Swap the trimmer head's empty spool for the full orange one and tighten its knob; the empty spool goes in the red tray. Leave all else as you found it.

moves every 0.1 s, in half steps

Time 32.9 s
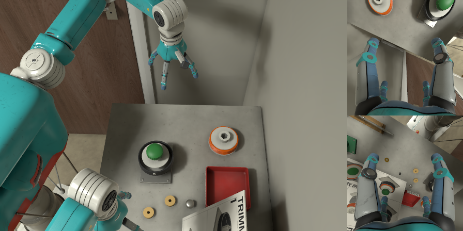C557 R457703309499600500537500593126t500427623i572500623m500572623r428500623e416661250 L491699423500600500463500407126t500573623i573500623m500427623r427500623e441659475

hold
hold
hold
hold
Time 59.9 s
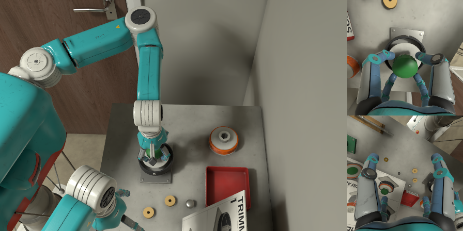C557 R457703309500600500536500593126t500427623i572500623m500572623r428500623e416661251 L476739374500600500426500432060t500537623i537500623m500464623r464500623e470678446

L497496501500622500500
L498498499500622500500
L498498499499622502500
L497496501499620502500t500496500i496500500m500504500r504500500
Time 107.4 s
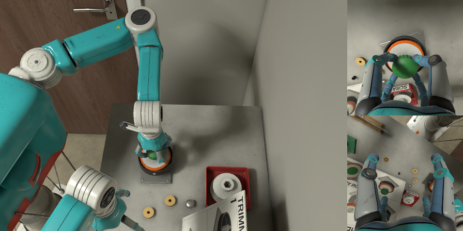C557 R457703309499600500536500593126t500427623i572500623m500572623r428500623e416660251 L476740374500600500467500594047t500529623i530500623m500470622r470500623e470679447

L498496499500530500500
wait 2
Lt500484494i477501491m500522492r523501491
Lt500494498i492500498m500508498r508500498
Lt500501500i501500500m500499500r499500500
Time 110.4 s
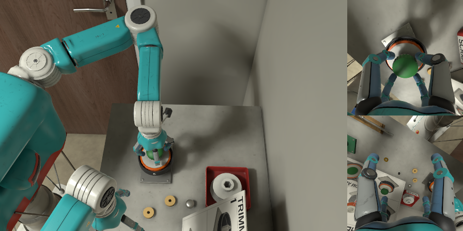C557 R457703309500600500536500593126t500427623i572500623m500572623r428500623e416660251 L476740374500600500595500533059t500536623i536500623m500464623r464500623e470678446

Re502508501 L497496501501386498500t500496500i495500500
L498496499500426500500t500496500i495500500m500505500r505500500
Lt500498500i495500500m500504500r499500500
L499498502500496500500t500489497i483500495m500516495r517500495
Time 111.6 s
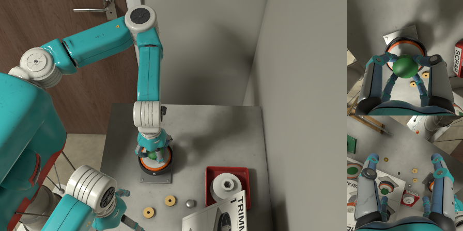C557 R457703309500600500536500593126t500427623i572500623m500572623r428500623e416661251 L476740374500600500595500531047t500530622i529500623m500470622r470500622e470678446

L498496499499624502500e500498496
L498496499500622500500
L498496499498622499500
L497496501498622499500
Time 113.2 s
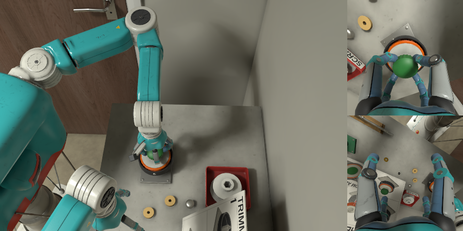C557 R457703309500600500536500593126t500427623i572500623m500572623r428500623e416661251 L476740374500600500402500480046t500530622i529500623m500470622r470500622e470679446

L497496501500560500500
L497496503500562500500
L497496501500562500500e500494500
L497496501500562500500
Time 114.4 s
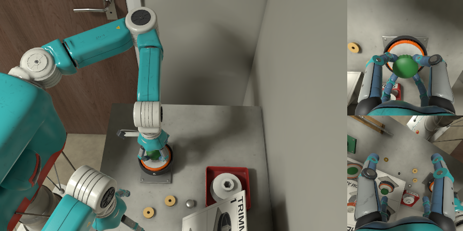C557 R457703309500600500536500593126t500427623i572500623m500572623r428500623e416660251 L476740374500600500433500574046t500530622i529500622m500470622r470500622e470679446

L497496501500524500500
L497496501500526500500
L497496501500526500500
L497496501500526500500
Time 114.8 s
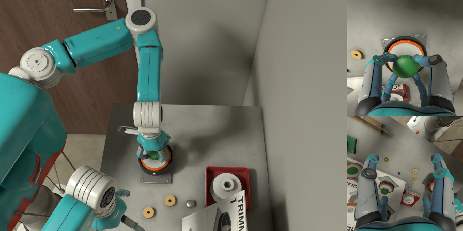C557 R457703309500600500536500593126t500427623i572500623m500572623r428500623e416660251 L476740374500600500443500582046t500530622i529500622m500470622r470500622e470680447

L497496501500526500500
L497498501500498500500
hold
hold
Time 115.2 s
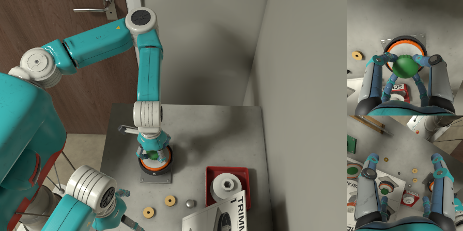C557 R457703309500600500536500593126t500427623i572500623m500572623r428500623e416660251 L476740374500600500445500584046t500530622i529500622m500470622r470500622e470680447

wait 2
Lt500480492i471499486m499530486r530499486
Lt500491497i487500496m500513496r514500496
Lt500501500i500500501m500500501r500500501
L497494501t500502500i502500500m500498500r498500500
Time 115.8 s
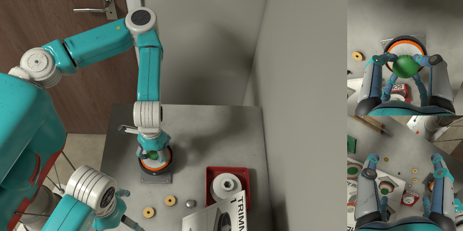C557 R457703309500600500536500593126t500427623i572500623m500572623r428500623e416660251 L476740374500600500446500584048t500531622i530500623m500469623r469500623e470680447

L498474499t500503500i503500500m500498500r497500500
L498446499t500503500i503500499m500497499r497500499
L495416502t500510501i511500500m500490500r490500500
L486400507t500513500i514500500m500486500r487500500
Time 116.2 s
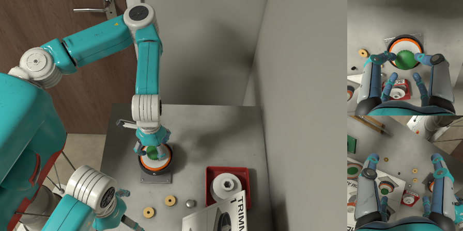C557 R457703309500600500536500593126t500427623i572500623m500572623r428500623e416660251 L475730374500600500447500585057t500535623i534500623m500465623r464500623e469675447

L465404518t500511500
L444424527t500506500m500493500
L440454530
L451478525e480478522
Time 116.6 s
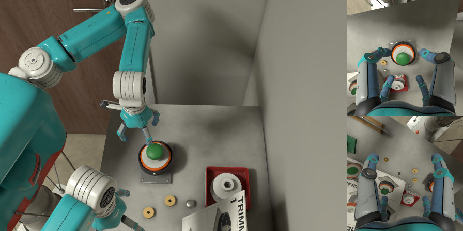C557 R456703309500600500536500593126t500427623i572500623m500572623r428500623e416660251 L467715379501600500447501585079t500546623i545500623m500454623r454500623e465667452

L472492515
hold
hold
hold
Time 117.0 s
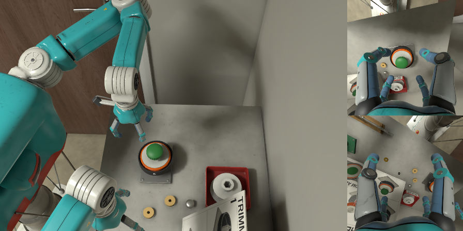C557 R457703309500600500536500593126t500427623i572500623m500572623r428500623e416660251 L462714381500600500447500585080t500546623i546500623m500454623r454500623e464665454

hold
hold
hold
hold
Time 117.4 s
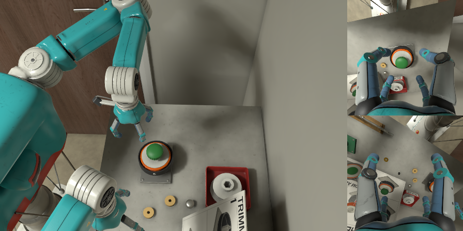C557 R457703309500600500536500593126t500427623i572500623m500572623r428500623e416660251 L463714381500600500447500585080t500546623i546500623m500454623r454500623e464665454

hold
hold
hold
hold
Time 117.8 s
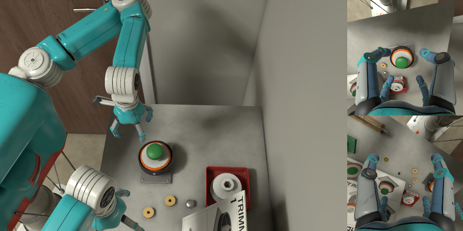C557 R456703309500600500536500593126t500427623i572500623m500572623r428500623e416660251 L463714381500600500447500585080t500546623i546500623m500454623r454500623e464665454

done
